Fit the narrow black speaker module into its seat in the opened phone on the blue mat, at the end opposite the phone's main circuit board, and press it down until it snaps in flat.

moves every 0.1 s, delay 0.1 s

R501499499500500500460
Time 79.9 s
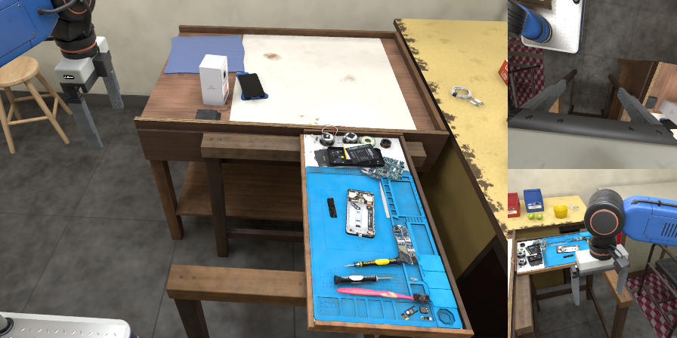C546 R418626409500600499507501600128

R505500499500502500460
R513501498500504500460
R526503497500508500500
R539504497500512500500
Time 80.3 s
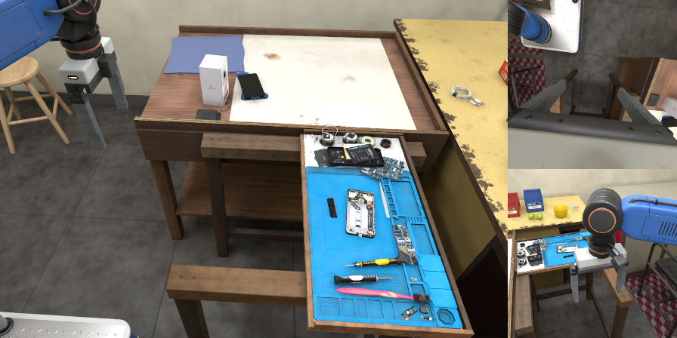C546 R422627408500600499511501599123

R551506496500516500460
R558509495500518500460
R561510495500520499477
R561511495500520499500
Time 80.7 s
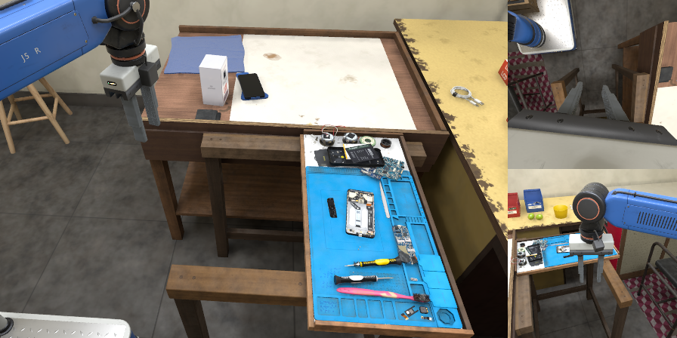C546 R443630407498600500534501594044

R561513495500520499500
R562515495500520499500
R561516495500520499500
R561517495500520499500
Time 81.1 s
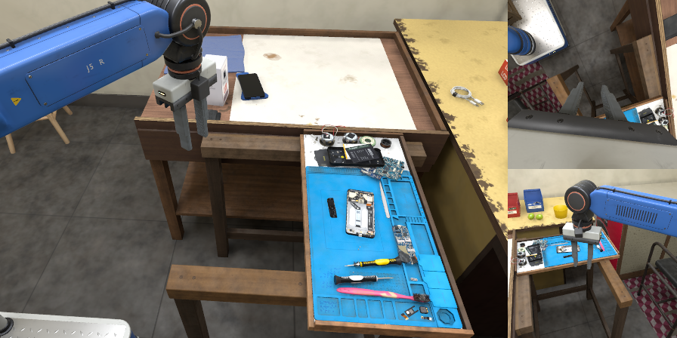C546 R472637405498600500563501578044

R560518495500520499500
R560520495500520499500
R559521495500520499500
R558523495500520499500
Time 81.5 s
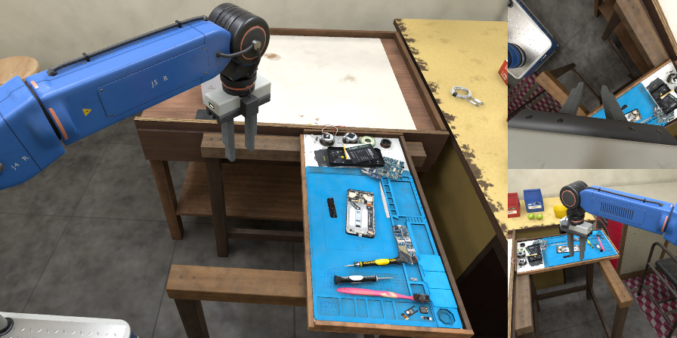C546 R494644404499600500581501559044

R557524496500520499500
R556526496500520499500
R555528496500520499500
R554530495500520499500
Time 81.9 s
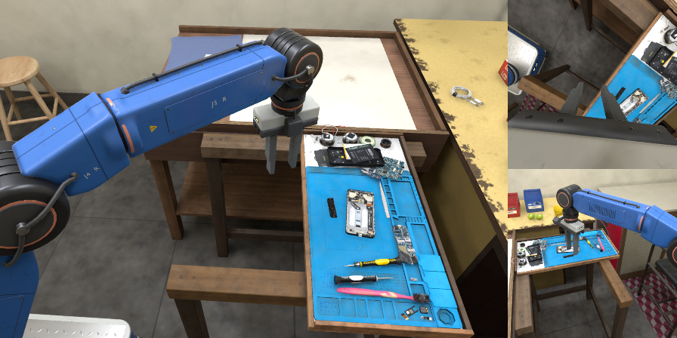C546 R518654402499600500594501533044

R553533495500519499500
R550536496500517499500
R545537496500513499500
R538537497500509499500
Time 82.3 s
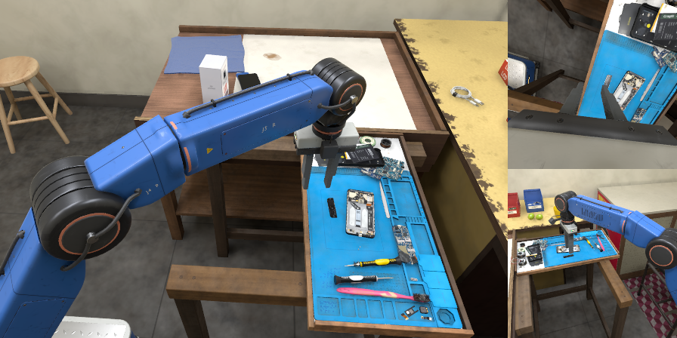C546 R542671400499600500600501505044

R528531497500505499500
R517522499
R508511499
R503504499
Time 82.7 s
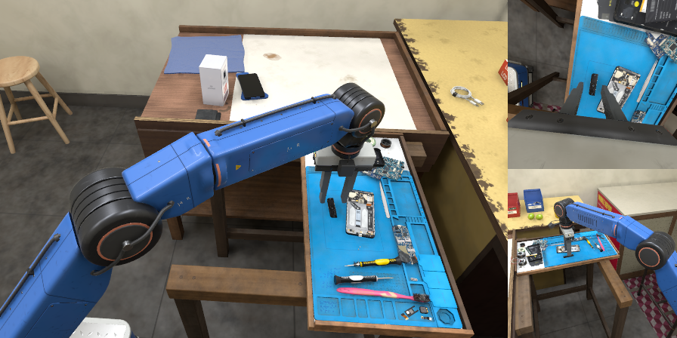C546 R550681400499600500600501500044

hold
hold
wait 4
R500498499
hold
